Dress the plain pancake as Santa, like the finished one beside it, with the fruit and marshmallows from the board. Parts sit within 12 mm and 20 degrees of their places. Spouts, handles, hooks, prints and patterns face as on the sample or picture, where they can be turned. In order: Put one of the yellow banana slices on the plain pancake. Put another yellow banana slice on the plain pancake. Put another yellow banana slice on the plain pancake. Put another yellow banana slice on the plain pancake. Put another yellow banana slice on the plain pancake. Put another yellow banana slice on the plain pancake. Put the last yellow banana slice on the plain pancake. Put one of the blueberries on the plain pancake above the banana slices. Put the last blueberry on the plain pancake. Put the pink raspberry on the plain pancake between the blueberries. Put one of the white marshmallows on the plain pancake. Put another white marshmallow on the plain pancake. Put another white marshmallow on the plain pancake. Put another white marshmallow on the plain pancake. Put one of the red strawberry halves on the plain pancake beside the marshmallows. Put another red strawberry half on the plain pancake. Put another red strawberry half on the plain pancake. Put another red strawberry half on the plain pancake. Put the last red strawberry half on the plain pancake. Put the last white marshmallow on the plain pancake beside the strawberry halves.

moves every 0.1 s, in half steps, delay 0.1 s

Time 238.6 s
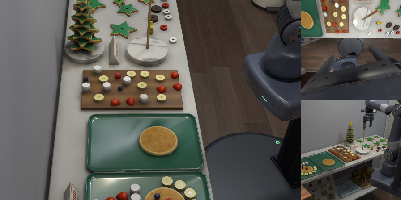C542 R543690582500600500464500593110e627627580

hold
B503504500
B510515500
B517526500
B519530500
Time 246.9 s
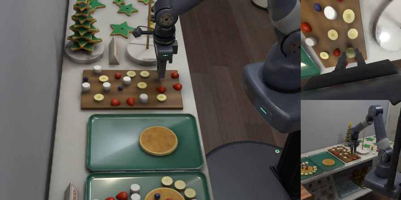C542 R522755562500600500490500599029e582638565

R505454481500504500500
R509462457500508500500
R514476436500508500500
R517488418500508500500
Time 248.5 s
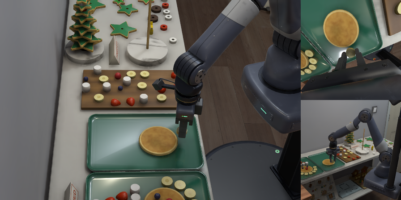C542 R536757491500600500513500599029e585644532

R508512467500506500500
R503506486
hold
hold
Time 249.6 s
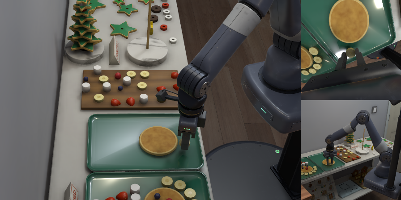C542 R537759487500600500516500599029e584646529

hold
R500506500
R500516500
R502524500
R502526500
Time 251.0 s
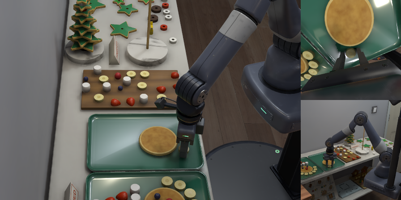C542 R537766486500600500516500599039e581649527

R501462502
R498454510
R495456521500498500505
R487462542500496500500
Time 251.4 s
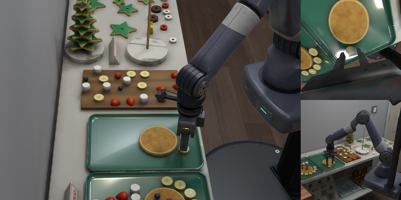C542 R536757488500600500516500599039e585644531

R480472561500494500500
R476484578
R473494590500496500500
R470498593500494500500
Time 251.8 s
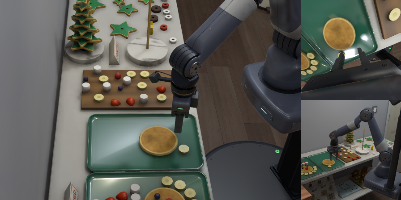C542 R531753504500600499512501599044e585641540

R470500592502494500500
R470498592502496500500
R470498592500496500500
R470500592500496500500
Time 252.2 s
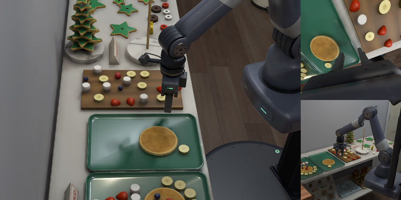C542 R524753524500600500508500600044e583640549

R470500592502496500500
R470498592502494500500
R470498592500494500500
R470500592500496502500
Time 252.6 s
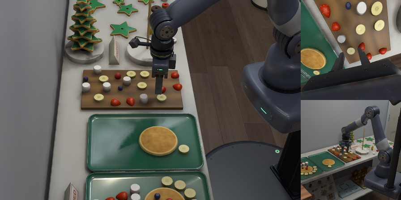C542 R517753545501600500504500600044e579640557

R471502588500496502500
R475508582502494500500
R477514575
R483514551500496500500
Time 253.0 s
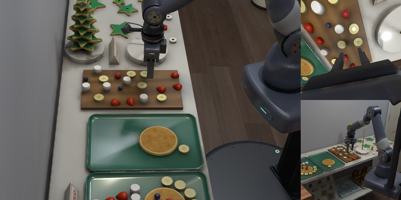C542 R511755563500600500501500600044e575642565

R490512531500496500500
R496506516
hold
hold
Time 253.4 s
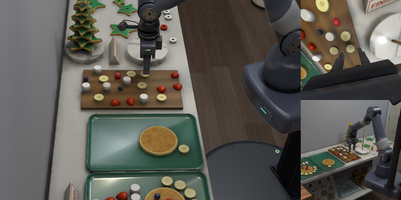C542 R510757567500600500499500600044e573643567

hold
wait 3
R502500499
hold
hold
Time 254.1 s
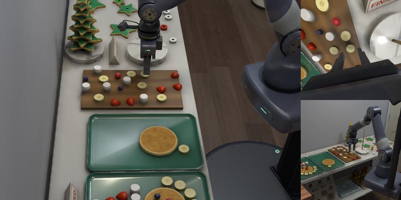C542 R510757567500600500499500600044e573643566

hold
R500512500
R500524500
R502528500
R501524502
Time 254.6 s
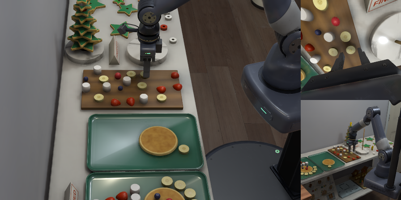C542 R510761566500600500499500600044e571645566

R501516502
R500510500
hold
hold
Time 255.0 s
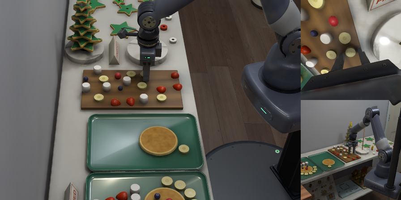C542 R510764567500600500499500600044e569646566

R502500500500500500485
hold
hold
hold
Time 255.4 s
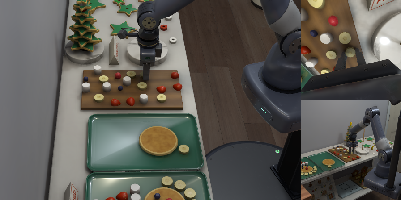C542 R510764566500600500499500600029e569646566

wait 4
R502482500
R502464500
R503462497500496502500
R503480497
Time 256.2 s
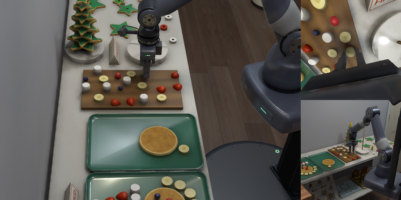C542 R510759566500600500499500600029e572644566

hold
hold
R502482500
R502464500
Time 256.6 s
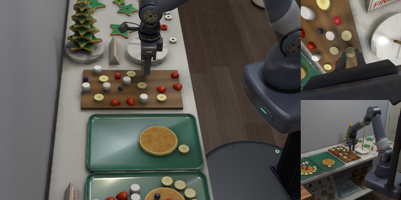C542 R510758566500600500497500600029e574643566

R504454493500494500500
R509454482500488498500
R518462461500482498500
R526476440500480500500
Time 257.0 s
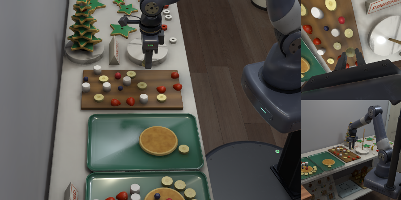C542 R512748563500600500491500600029e580639564

R532488424500478500500
R536494414500478500500
R539498411500480500500
R539500413498480500500
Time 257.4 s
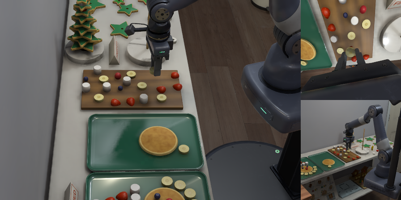C542 R519746545500600501475499597029e585637557

R537500412498480500500
R539498411500478500500
R539498413500478500500
R537504410498480500500
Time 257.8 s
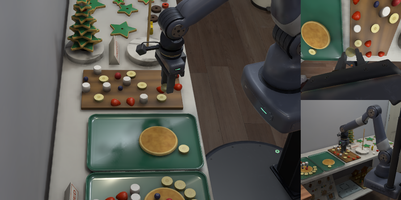C542 R527746526500600501459499591029e589636550

R537536410498480500500
R539562413498478500500
R535554420498478500500
R530528431498480500500
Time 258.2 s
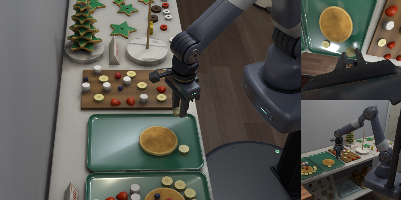C542 R536755506500600501445500584029e587640539

R523516450498482500500
R514512470500486500500
R507506487500492500500
hold
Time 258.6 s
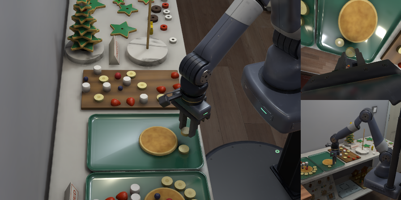C542 R540758496500600501435500576029e586642534

R500498502
hold
hold
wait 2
R501498504
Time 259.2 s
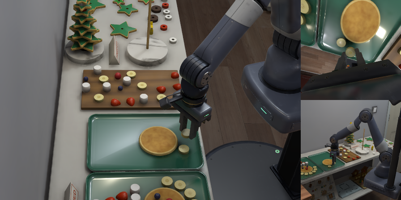C542 R540758496500600500435500576029e586642535

hold
hold
hold
R500512502
R501524502
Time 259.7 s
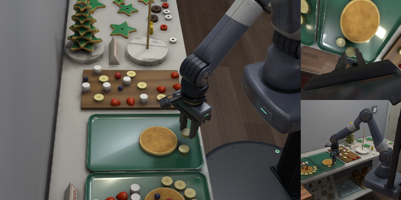C542 R540759496500600500435500576029e586642534

R502528500
R502526500
R501518502
R501510502500500500507
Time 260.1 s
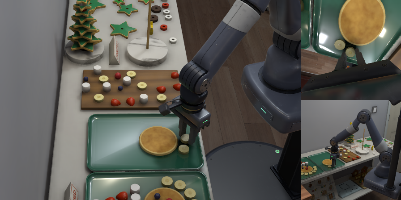C542 R540765496500600500435500576029e583645532

R501504502
hold
hold
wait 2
R500482502
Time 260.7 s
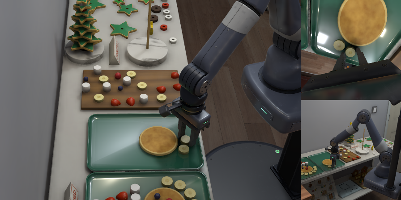C542 R540766496500600500435500576036e583645532

R500464502498498500500
R496454509498494500500
R491452520500490500507
R479460540500486500500
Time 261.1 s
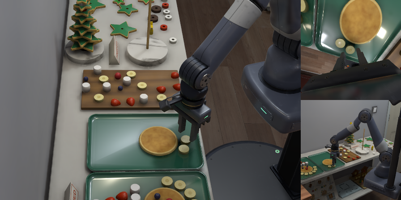C542 R539758497500600500433500574036e587641536

R469472558500482500500
R458486574500482500500
R454496583500482500500
R453498587500482500500
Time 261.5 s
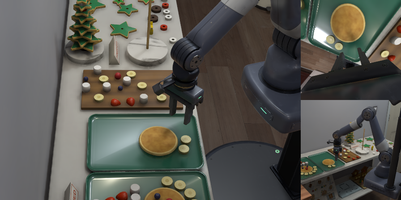C542 R531753511500600500424501565043e585639544

R453500587500482500500
R453500587501482502500
R451500587501480502500
R452498585500480500500
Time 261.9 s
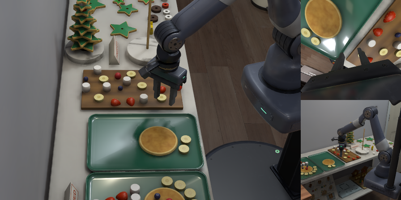C542 R521753530500600500415500553043e580640552

R453500585500482500500
R457508578502482500500
R464514569502482500500
R473514549500484500500
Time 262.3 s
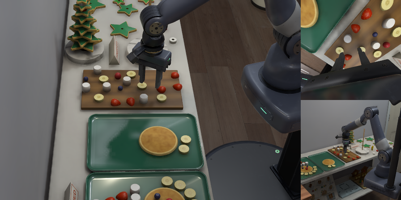C542 R510754547501600500408501540043e573643559

R483512533500488502500
R494508515
R499502504502498500500
hold
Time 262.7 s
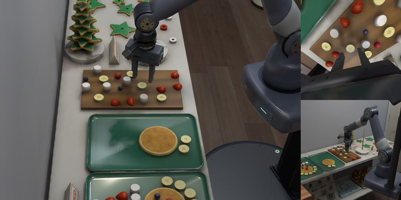C542 R507757553500600500406500534043e571645560

R502498500500500500500
hold
R502500500
R500512500
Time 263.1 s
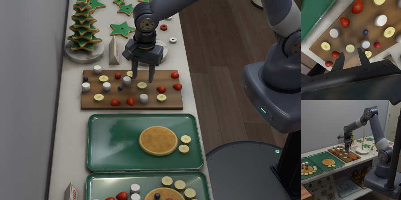C542 R507757553500600500406500533043e571645560

R502524500
R502526500
R502524500
R502518500
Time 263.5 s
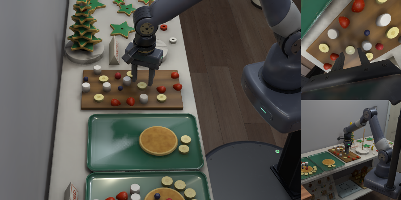C542 R507762553500600500406500533043e568647560

R502510500
R502504500
hold
hold
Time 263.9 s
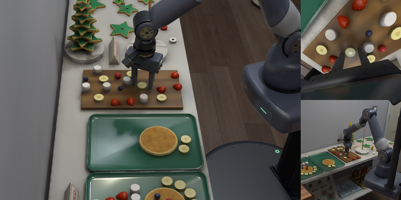C542 R507764553500600500406500533043e567648560

R500498500500500500485
hold
hold
hold
hold
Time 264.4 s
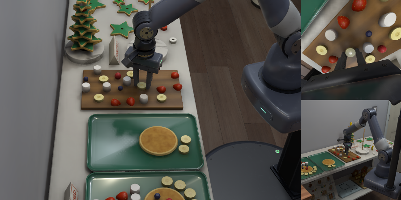C542 R507764553500600500406500533029e567648560

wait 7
R504500501
hold
R502500500
hold
